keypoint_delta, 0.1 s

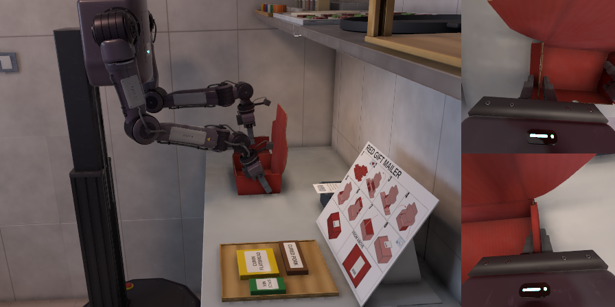R 118 659 1508, 48 88 2, 5 0 -100, 9. L 71 550 1747, 15 99 0, 5 0 -100, 19. Base. Camera 680, -1 33 95, 100 3 0

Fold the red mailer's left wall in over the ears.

R497518500506497495506497504 L502501500499500504500500495 B500500500
